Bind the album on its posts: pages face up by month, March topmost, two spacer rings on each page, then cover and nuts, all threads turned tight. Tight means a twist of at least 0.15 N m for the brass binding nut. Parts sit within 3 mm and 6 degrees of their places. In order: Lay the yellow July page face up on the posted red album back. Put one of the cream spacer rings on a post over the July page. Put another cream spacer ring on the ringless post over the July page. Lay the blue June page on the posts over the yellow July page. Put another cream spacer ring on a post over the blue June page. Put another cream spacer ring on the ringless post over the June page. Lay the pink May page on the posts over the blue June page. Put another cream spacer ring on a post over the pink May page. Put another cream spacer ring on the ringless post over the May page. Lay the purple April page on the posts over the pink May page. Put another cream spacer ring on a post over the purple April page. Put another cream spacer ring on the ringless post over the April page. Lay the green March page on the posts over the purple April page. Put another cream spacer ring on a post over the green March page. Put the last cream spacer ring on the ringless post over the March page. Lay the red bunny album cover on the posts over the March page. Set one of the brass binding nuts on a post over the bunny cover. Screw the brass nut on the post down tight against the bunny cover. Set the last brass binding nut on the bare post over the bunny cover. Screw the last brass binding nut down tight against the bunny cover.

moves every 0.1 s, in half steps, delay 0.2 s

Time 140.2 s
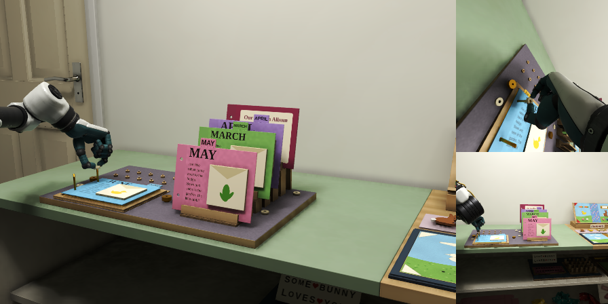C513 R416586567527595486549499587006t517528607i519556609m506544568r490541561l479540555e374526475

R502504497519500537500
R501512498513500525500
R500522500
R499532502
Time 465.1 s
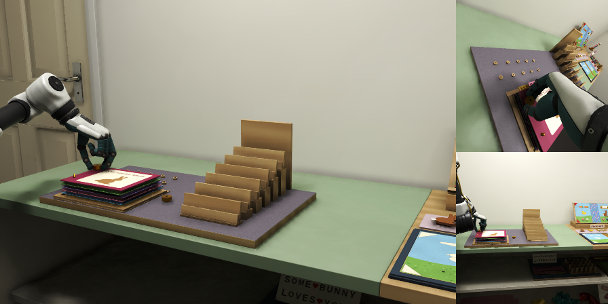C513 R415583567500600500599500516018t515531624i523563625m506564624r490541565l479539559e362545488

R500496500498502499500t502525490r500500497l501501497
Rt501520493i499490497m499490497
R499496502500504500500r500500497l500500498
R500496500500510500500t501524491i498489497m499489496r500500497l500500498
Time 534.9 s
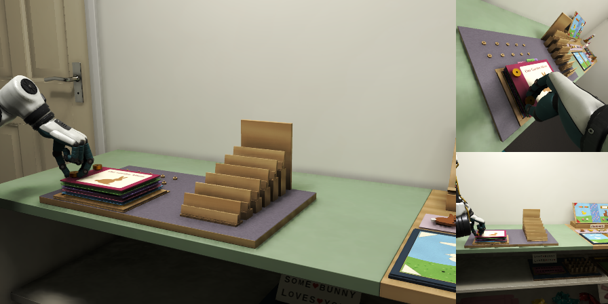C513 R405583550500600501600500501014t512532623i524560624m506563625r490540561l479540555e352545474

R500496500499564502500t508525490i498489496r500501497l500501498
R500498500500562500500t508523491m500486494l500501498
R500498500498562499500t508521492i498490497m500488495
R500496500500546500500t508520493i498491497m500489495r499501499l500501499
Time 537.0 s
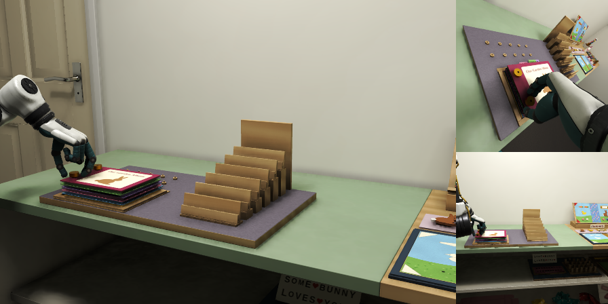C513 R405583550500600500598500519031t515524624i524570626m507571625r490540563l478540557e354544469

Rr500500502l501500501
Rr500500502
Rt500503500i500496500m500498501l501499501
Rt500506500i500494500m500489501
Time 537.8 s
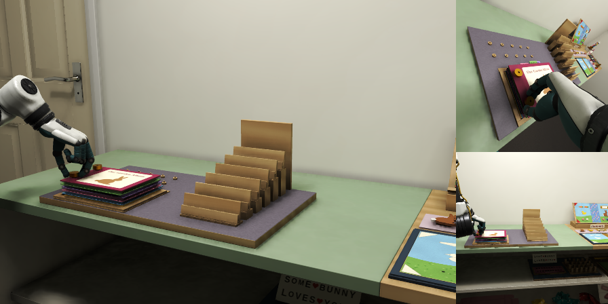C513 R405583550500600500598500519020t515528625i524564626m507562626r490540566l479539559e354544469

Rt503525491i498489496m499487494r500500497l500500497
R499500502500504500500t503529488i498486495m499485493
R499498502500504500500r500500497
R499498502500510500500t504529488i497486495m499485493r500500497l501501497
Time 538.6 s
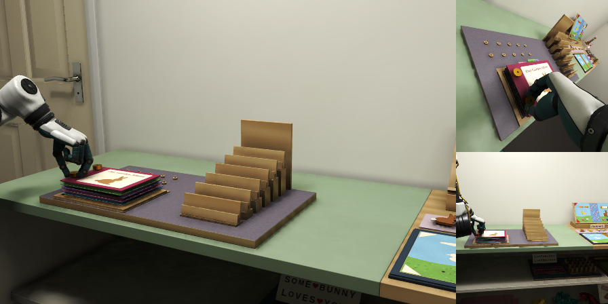C513 R405583550500600500600500509014t513532624i524561625m505561625r490540561l479540554e353545473

R499498502498570499500t507525490i497488496m500486494r500501498l500501498
R499498502499570502500t509524491i497489496
R500498500499570502500m500487494r499501499l500501499
R500498500500552500500r499501499l500501499
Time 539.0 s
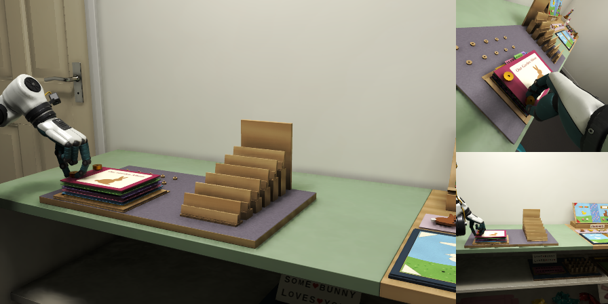C513 R405583550500600500595500468014t511532624i524560625m505561625r491541558l479540552e352547485

R498498499498528499500t509524491i498490496
Rr500501499l500501499
hold
hold
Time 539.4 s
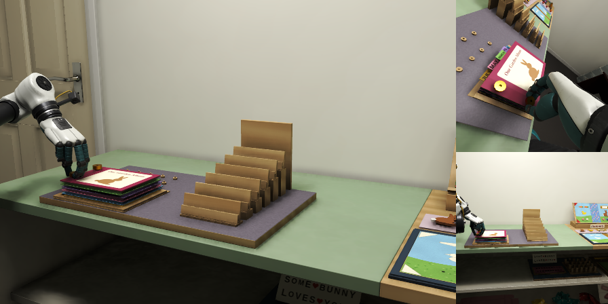C513 R405583550500600500581500442015t512531624i523560625m505561625r490542557l478542551e354546491

R497498500502496501500t504517495i499493498m500491497
R497498500502490501500t500504499i500498499m500498499
R497498500500476500500t499498500i500501500m500502500
R497498500500460500500t499496500i500503500m500504500
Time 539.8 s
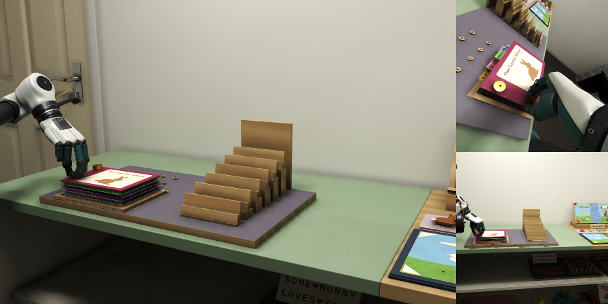C513 R405583550500600500582500443015t514531624i524561625m505561625r490542556l478542551e354546490

R496498502500440500500t500494500i500506500m500507500r500499501l500499501
R496498502500422500500t501494500i500508500m501508500r500500503l500500503
R497498500501414498500t502497500i500508500r500499504l500499504
R500498500501416498500i500506500r500499507l501497504
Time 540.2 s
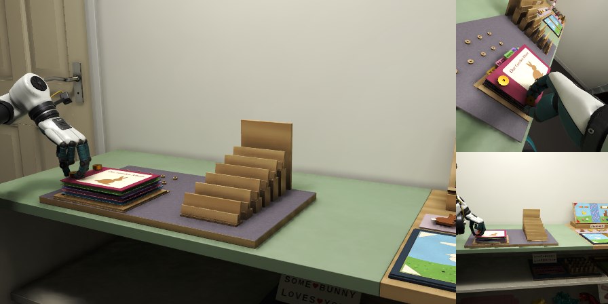C513 R405583550499600500595501470025t513526624i524566625m505566625r490541557l478542551e352546482

R500498500501444498500i500504500m501501500l501498505
Ri500500501r500500504l500500503
Ri500497500m500499500r500500502l500500503
R498498503500500500500r500500502
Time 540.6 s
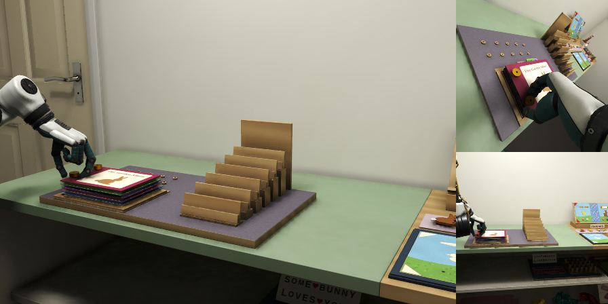C513 R405583549500600500599500516033t515524624i524573625m506570625r490540564l479539557e354544470

Ri500497500
hold
Rt500511500i500490500m500489500
R500498500t501503500i500499500m500499500
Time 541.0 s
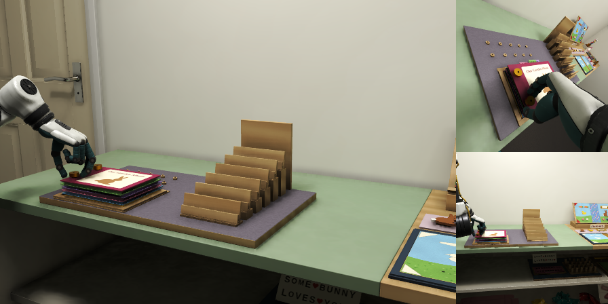C513 R405583550500600500599500516031t515524624i524569625m506570625r490540566l478539559e354544470

R499498502500502500500t501513497i499494498m500494498r500500498l501500499
R499498502t502523492i498490497m500491496r500500497l501500497
R499498502500502500500t503530488i498485495m499486494
R500496503500502500500r500500497
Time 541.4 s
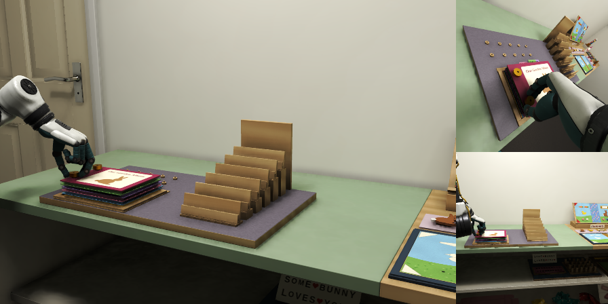C513 R405583549500600500599500515017t516531623i523563624m506563624r490540565l479539558e354544470

Rm499488495r500500497l501500498
R502496501500504500500m500488495l501501498
R502496501500510500500r500500497l500501498
R500496500500518500500t501527489l500500498
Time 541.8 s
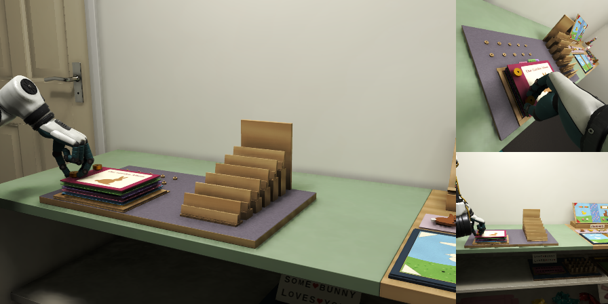C513 R405583550500600500599500514014t517533623i523561624m505562624r490540561l479539555e354544470

R499496502500532500500r500501497l500500498
R499496502498548499500
R499496502498560499500
R500496500498566499500i499490497r499501498l500501499
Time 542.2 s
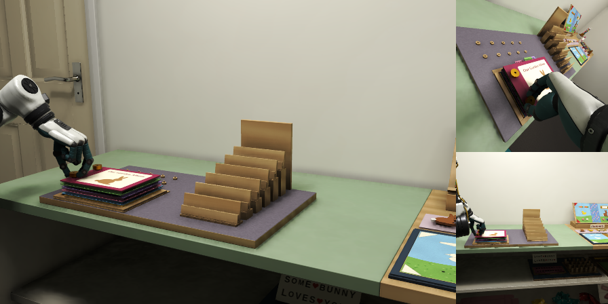C513 R405583550500600500600500495014t514533623i523561624m506563624r490541558l479540553e352546476

R501496498500568500500t505526489m500485494
R501496498500568500500
R501496498500554500500t509526489r500501499l500501499
R501496498498530499500
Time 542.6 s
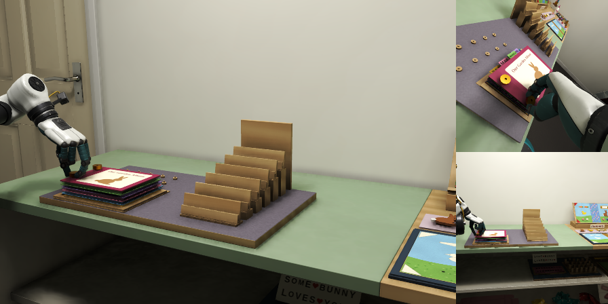C513 R405583550500600501588500453013t510533623i525559624m507563624r490542557l479541552e353547488

Rt511526489r500502499
hold
Rt512527489i497491497
Rt509521493i498493498m499489496
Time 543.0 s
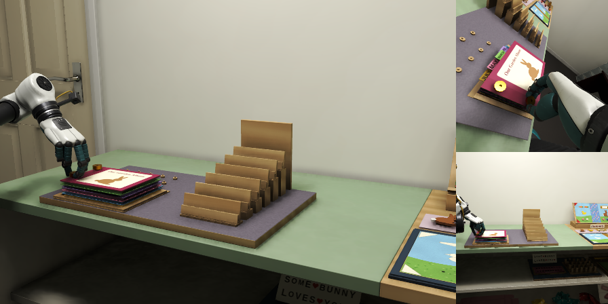C513 R405583550500600500581500442013t510533623i525559624m507563624r490543556l478542551e354546491

Rt503507498i499498499m500496499
Rt499499500i500501500m500501500r500499500
Rt500497500i500503500m500503500
Rt500496500i500505500m500505500
Rt503493500i500509500m500508500r500500503l500498504
Rt505493501i499508501m500505501r500499504l500499503
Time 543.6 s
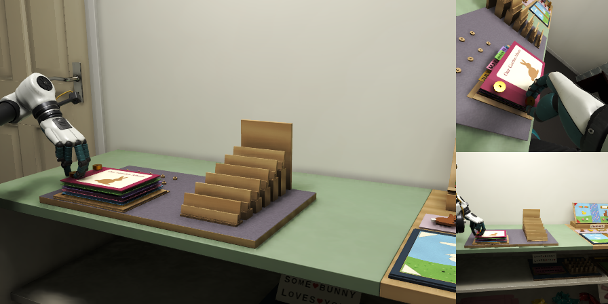C513 R405583550500600500581500442020t510529624i525562624m507566625r490542556l478542551e354546491

Rt504496501m500502500r500498507l501498506
R497496500l501499504
R497488500r500500504l500500503
R497478500r500500502l500500502
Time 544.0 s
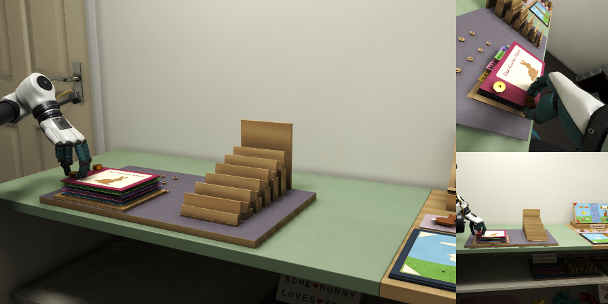C513 R405583550500600500581500442033t514523624i524570625m507570625r490540562l479539557e354546491

R498462503500494500500t501500500r500500502l500500502
R497452508500486500500r500500502
R495446514500472500500r500500502
R494448518500460500500
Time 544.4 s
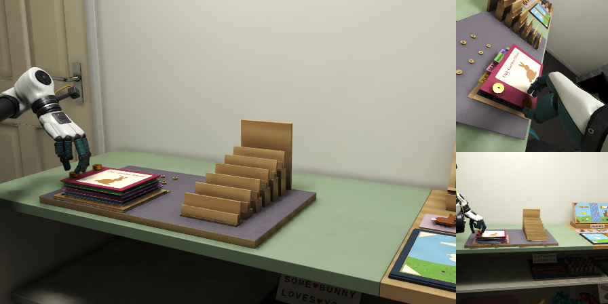C513 R405577550500600500583500445032t515523624i524570625m507570625r490541565l478539559e354546492

R493450520500454500500
R493452520500452500500
R491452521500452500500
R491452521500452500500
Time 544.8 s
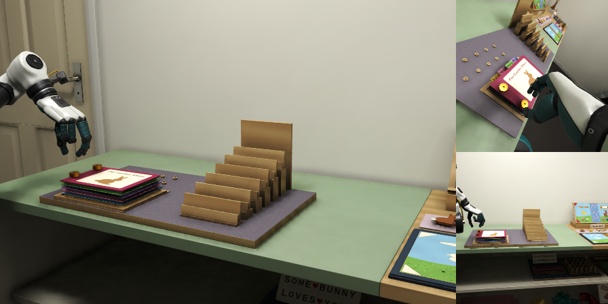C513 R404568554500600500595500470032t515523624i524570625m507570625r490541566l478539559e352547491

R493452520500454500500
R494454518500456500500
R493460515500462500500
R493466512500470500500
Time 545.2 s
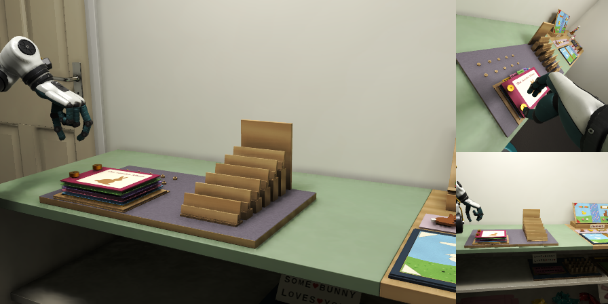C513 R403559557500600500600500501032t515523624i524570625m507570625r490541566l478539559e352547490

R494476511500480500500
R497484508500486500500
hold
hold
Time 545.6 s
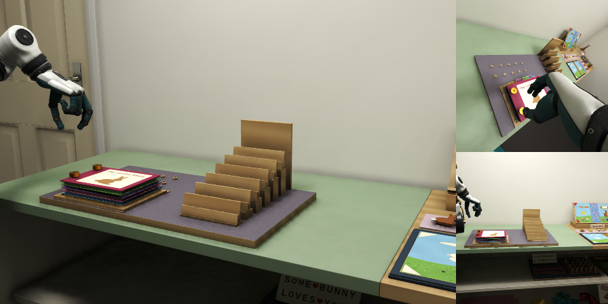C513 R402554559500600500599500517032t515523624i524570625m507570625r490541566l478539559e354546491

R497498500
hold
hold
hold
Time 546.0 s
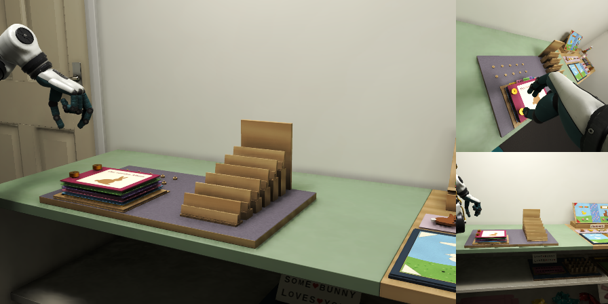C513 R402554559500600500598500518032t515523624i524570625m507570625r490541566l478539559e354546491

hold
hold
hold
hold
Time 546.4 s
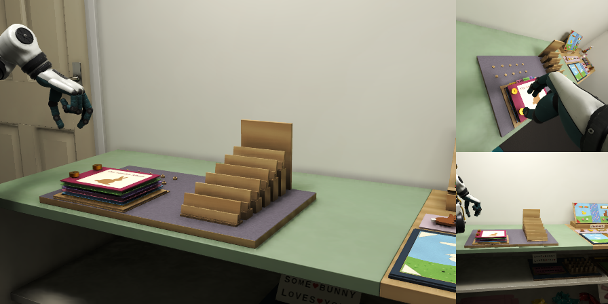C513 R402554559500600500598500518032t515523624i524570625m507570625r490541566l478539559e354546491

done
